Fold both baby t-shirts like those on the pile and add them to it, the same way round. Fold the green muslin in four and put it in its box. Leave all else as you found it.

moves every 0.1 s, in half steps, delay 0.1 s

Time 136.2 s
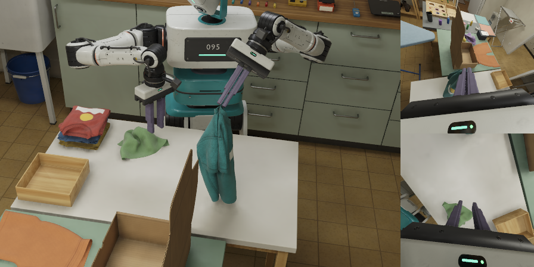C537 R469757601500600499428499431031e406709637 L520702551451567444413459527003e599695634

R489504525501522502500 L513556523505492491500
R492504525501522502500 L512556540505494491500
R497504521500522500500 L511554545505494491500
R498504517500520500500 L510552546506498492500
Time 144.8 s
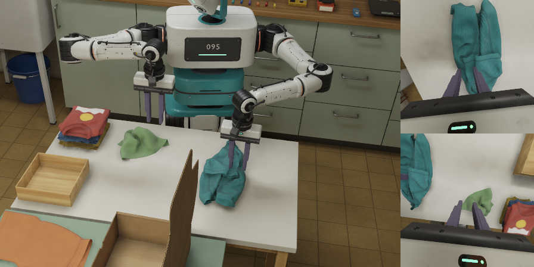C537 R468761618500600500401500516031e399708643 L540791595500600500402500522035e606722631

hold
hold
L500500500500500500494
hold
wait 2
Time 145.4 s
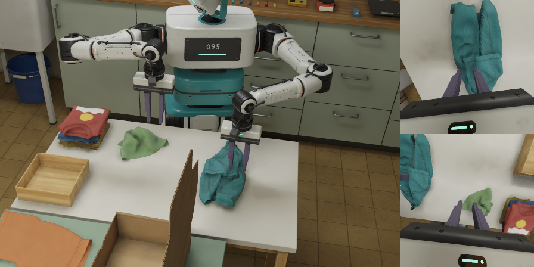C537 R468761618500600500401500516031e399708643 L540792595500600500402500522035e606722631

hold
hold
L500500500500500500492
hold
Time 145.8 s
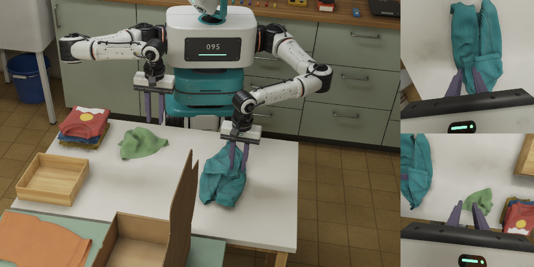C537 R468761618500600500401500516031e399708643 L540792595500600500402500522021e606722631

L497500500500500500490
L496500501500500500490
L496500501500500500496
hold
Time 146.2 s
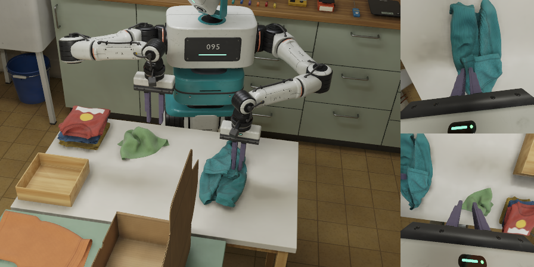C537 R468761618500600500401500516031e399708643 L540792595500600500402500522011e605722631

L497500500500500500494
hold
L497500500
hold
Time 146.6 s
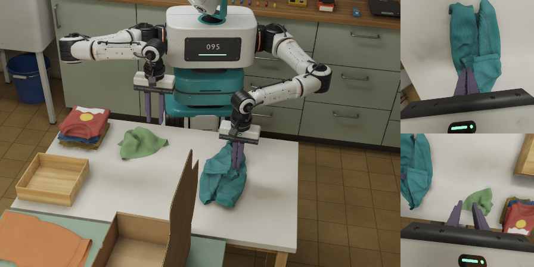C537 R468761618500600500401500516031e399708643 L539792595500600500402500522003e605722631

L498500501
L498500501
hold
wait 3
L502492499500500503500
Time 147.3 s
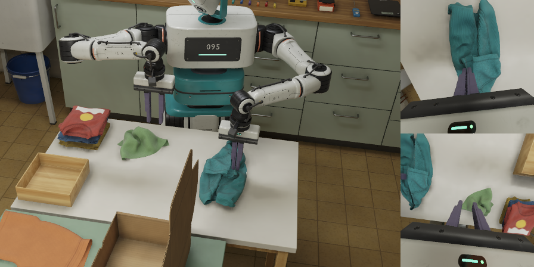C537 R468761618500600500401500516031e399708643 L539792595500600500402500522003e605722631

L504482499499500506500
Re500500500 L510474500500500510500e525486511
L514470501503500513500
L517470502503500516500
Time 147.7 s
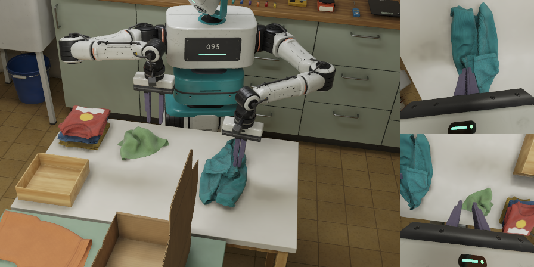C537 R468761618500600500401500516031e399708643 L540788595494600500403495522003e608721632

L521472501503500516500
L524476501504500517500
L525478502502500519500
L529480504502500519500
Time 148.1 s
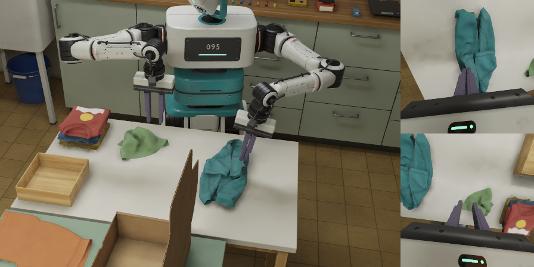C537 R468761618500600500401500516031e399708643 L545782595482598503404481521003e616721637

L534482506502500519500
L536486506504500517500
L534490506504500515500
L527492504502500512500
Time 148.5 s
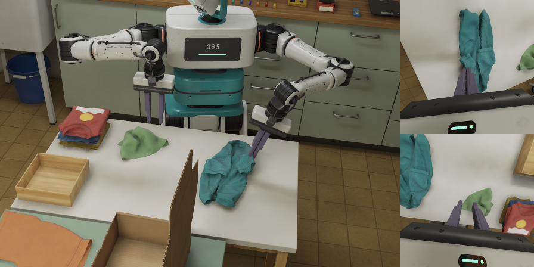C537 R468761618500600500401500516031e399708643 L553778596468595505408468521003e626723644

L521496503502500509500
L513498503501500504500
hold
hold
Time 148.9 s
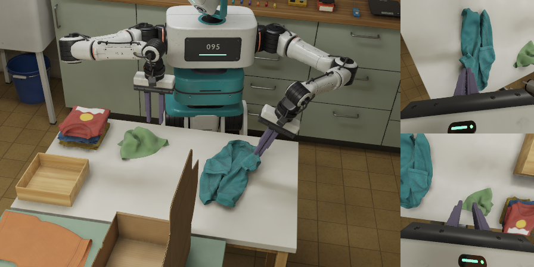C537 R469761618500600500401500516031e399708643 L556777597463593506409463521003e631724648

L500500500500500500500
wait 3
L507500499501500502500
L514498501501500504500
L523496502501500507500
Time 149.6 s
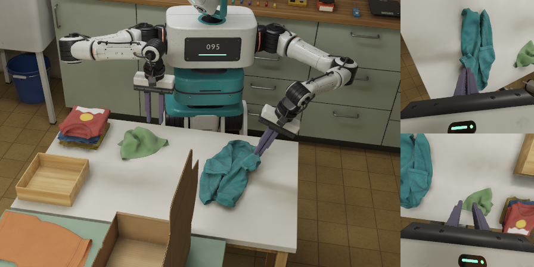C537 R468761618500600500401500516031e399708643 L557777597463593506410462520003e631725648

L528496503502500509500
L534496503502500509500
L535494505500500510500
L532494505500500510500
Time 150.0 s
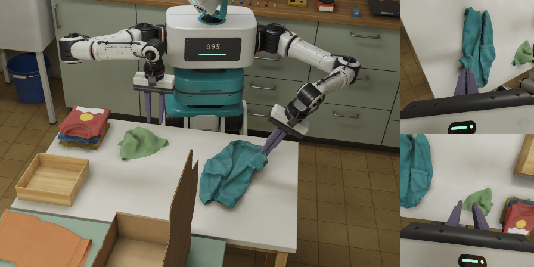C537 R468761618500600500401500516031e399708643 L563776597457590507412457520003e635726653

L531496503502500509500
L525496502504500507500
L517496502
L508498501501500502500
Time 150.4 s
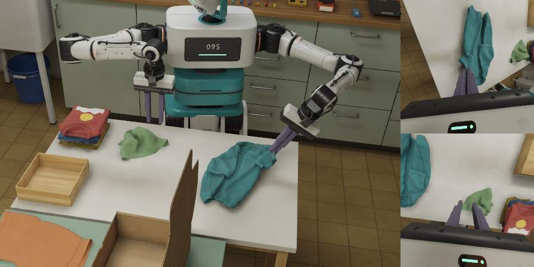C537 R468761618500600500401500516031e399708643 L569775598451587508415451519003e639727657

hold
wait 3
L500500500
R504500499502502499500
R517502496
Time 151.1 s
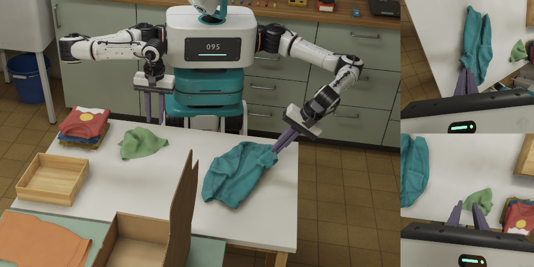C537 R468761618500600500401500516031e399708643 L570775598451587509416450519003e639727658

R534504491499504498500
R551508487499506498500
R564512484500506497500
R573516482499508496500e551494461
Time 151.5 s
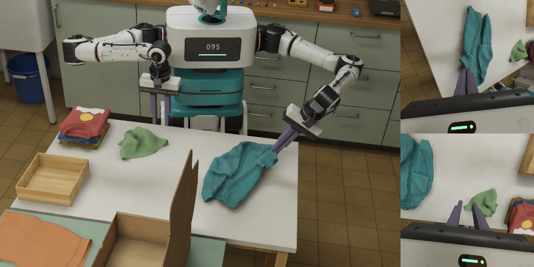C537 R475762616501600500402501519031e404707639 L570775598451587509416450519003e639727658

R576518479499508496500e556492461 Le504492502
R576518479499508496500 L500500500498500501500
R577520481499508496497
R577522481499508496500
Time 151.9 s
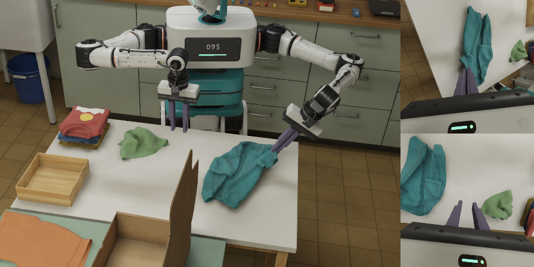C537 R492766611503600500403503525031e417706629 L570775598450586508416450519003e639726658

R574524480499508496500
R573526482501510494500
R573528479499508496500
R576528479499506496500
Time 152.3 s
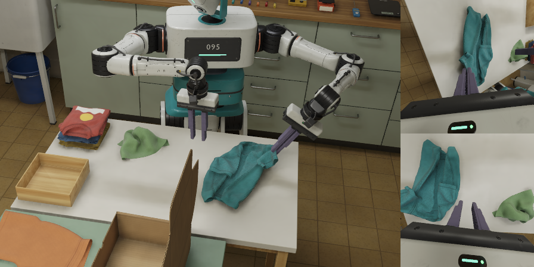C537 R508771607505600500405505532028e431708623 L570775598450586508416450519003e639726658

R579528479497504497500e570508484
R582532480499504498500e578506488
R580534478
R567540481499504498500
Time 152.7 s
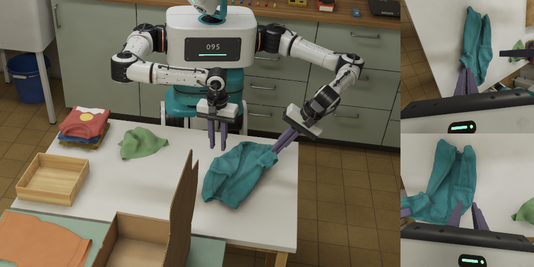C537 R525778602507600499407507535028e447711619 L570775598450586508416450519003e639726658

R551546487
R532552492
R516556494
R506550498
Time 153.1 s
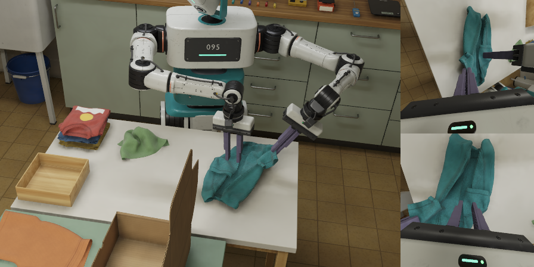C537 R537788599507600499407507537028e459717618 L570775598450586508416450519003e639726658

R502538499
R501522502
hold
R500500500
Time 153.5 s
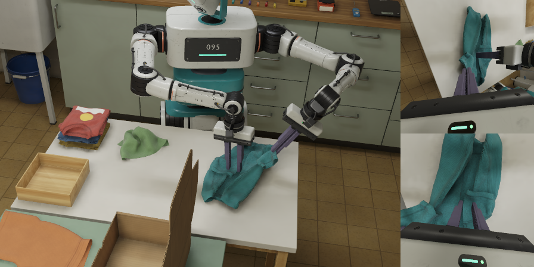C537 R538796598507600499407507537028e460721618 L570775598450586508416450519003e639726658

hold
R500500500500500500492
R500500500
hold
R500500500500500500503
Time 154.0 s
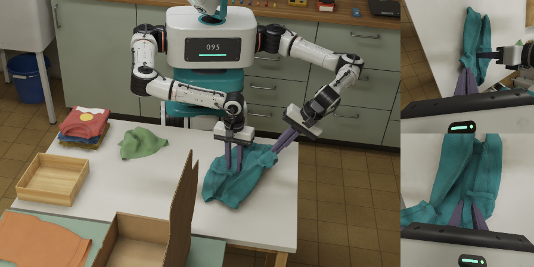C537 R538796599507600499407507537020e460721618 L570775598450586508416450519003e639726658

R500500500500500500496
R502500499
R504500499500500500490
R504500499500500500491
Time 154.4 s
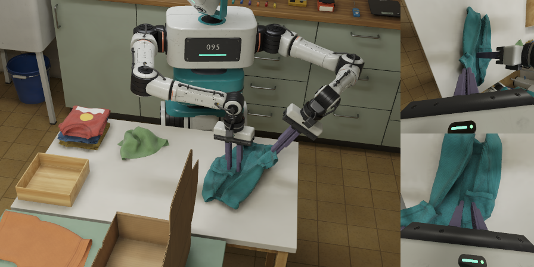C537 R538796598507600499407507537019e461721618 L570775598450586508416450519003e639726658

R504500499500500500497
R504500499
R504500499500500500495
R504500499
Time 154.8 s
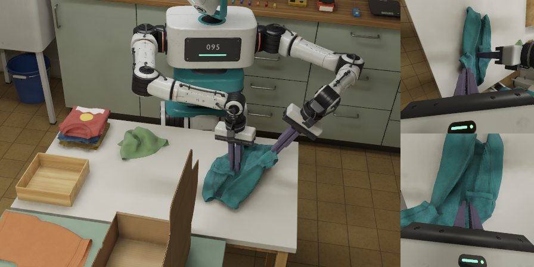C537 R539796598507600499407507537010e462722618 L570775598450586508416450519003e639726658

R504500499
R504500499
R504500499
hold
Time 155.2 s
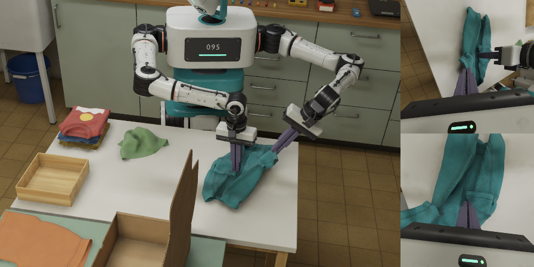C537 R540796598507600499407507537002e463722618 L570775598450586508416450519003e639726658

R502500499
hold
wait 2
R498494501
R495484504
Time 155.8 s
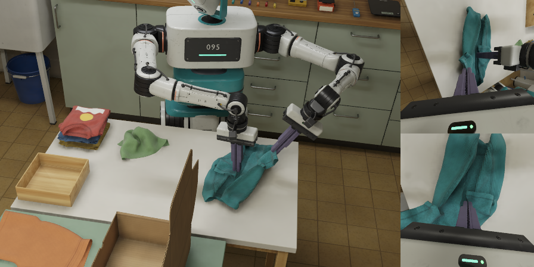C537 R540796598507600499407507537002e463722618 L570775598450586508416450519003e639726658

R493476504
R490472503e484478500
R488470505499500496500
R485470507499498493500
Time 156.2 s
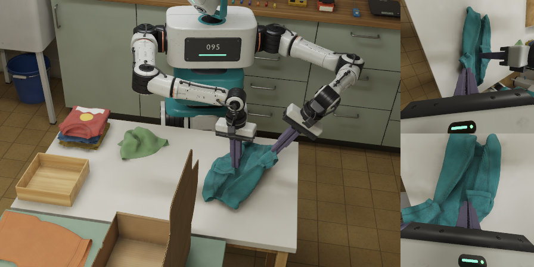C537 R539792598507600499407507537002e461719618 L570775598450586508416450519003e639726658

R481472508500496490500
R478474508498494488500
R474476509498496488500
R474476509498496488500
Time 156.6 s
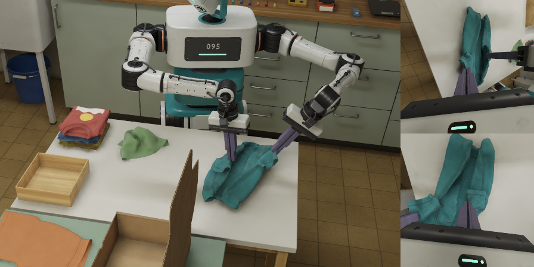C537 R535785600515599497407514534002e452716618 L570775598450586508416450519003e639726658

R474480509498496488500
R474484509498496491500
R478490508499496493500
R484494506501498494500
